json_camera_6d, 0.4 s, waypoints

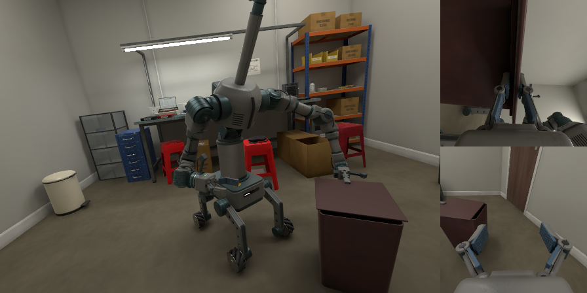R 44 142 633, 89 8 -44, -45 11 -89, 96. L 632 187 914, -42 30 -86, -13 -95 -27, 13. Base. Camera 893, -12 -96 -26
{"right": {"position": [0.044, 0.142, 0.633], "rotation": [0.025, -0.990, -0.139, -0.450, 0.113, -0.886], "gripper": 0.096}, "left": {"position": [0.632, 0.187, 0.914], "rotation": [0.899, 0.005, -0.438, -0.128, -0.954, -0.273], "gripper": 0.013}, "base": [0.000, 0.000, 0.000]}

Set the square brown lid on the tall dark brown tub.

{"right": {"position": [0.044, 0.142, 0.633], "rotation": [0.025, -0.990, -0.139, -0.451, 0.112, -0.886], "gripper": 0.096}, "left": {"position": [0.632, 0.187, 0.914], "rotation": [0.900, 0.009, -0.436, -0.127, -0.951, -0.281], "gripper": 0.033}, "base": [0.000, 0.000, 0.000]}
